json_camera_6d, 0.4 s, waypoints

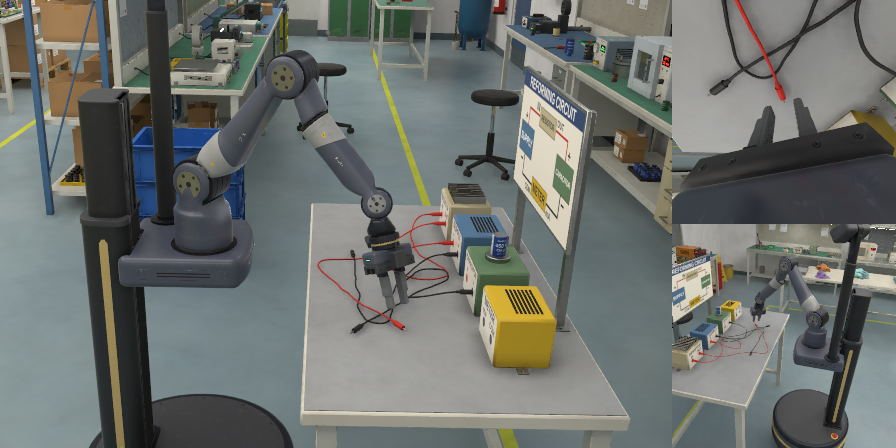R 137 172 1737, 21 98 6, 79 -20 58, 30. Base. Camera 853, 3 -93 -37
{"arm": {"position": [0.137, 0.172, 1.737], "rotation": [-0.581, 0.071, 0.811, 0.787, -0.203, 0.582], "gripper": 0.030}, "base": [0.000, 0.000, 0.000]}

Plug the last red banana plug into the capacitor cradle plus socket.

{"arm": {"position": [0.138, 0.219, 1.746], "rotation": [-0.569, 0.066, 0.820, 0.798, -0.200, 0.569], "gripper": 0.030}, "base": [0.000, 0.000, 0.000]}
